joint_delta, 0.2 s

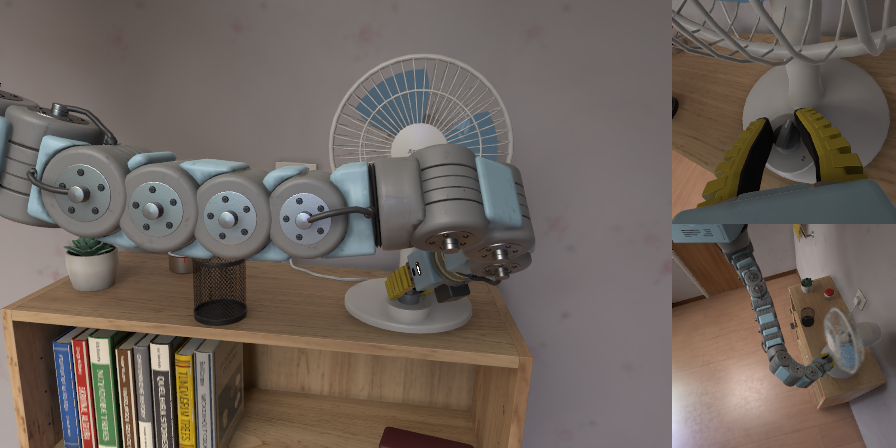R joints 49 24 6 6 57 -39 -100, 645 -384 1004, 44 68 -59, 84 -55 0, 27. Torso joints 514. Base. Camera -16 -677 1276, 82 53 -24, 55 -84 3

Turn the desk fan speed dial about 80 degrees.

R469484528522552500560491 T499 B500500500
